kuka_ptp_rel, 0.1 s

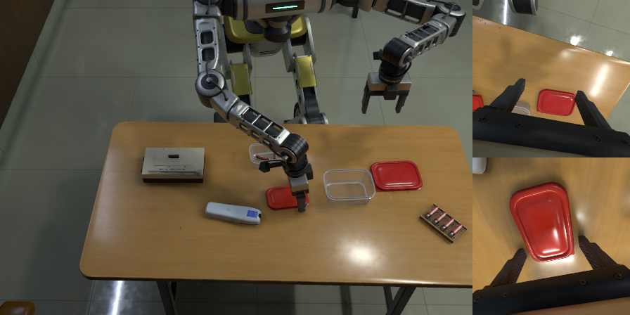R joints 73 9 -81 53 78 -79 -46, 557 -42 534, 0 13 -99, -100 2 0, 93. L joints 81 57 -74 115 89 -100 48, 399 235 678, 0 0 -100, 16 99 0, 88. Torso joints 107. Base. Camera 1387 -342 1755, -63 9 -77, 16 99 -1

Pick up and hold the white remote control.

R: PTP_REL {A1 0.23, A2 1.50, A3 0.55, A4 2.40, A5 0.09, A6 -0.40, A7 2.25}
